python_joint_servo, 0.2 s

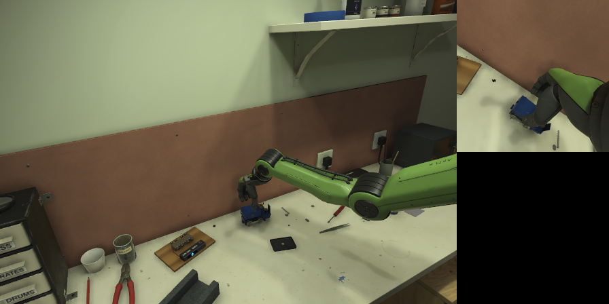R joints 43 20 53 -64 27, 682 -398 89, 1 2 -100, 81 -59 -1, 54, tips 15 12 124, 21 81 126, 4 81 125, -12 82 121. Torso joints 742. Camera 346 354 652, 43 -81 -40, -89 -45 -6
arm.servo_j([0.754, 0.351, 0.930, -1.121, 0.472])
arm.gripper.move(0.054)
arm.move_thumb(0.015, 0.012, 0.124)
arm.move_index(0.021, 0.081, 0.126)
arm.move_middle(0.004, 0.081, 0.125)
arm.move_ring(-0.012, 0.082, 0.121)
torso.move(0.742)

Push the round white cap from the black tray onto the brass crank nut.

arm.servo_j([0.760, 0.354, 0.958, -1.155, 0.465])
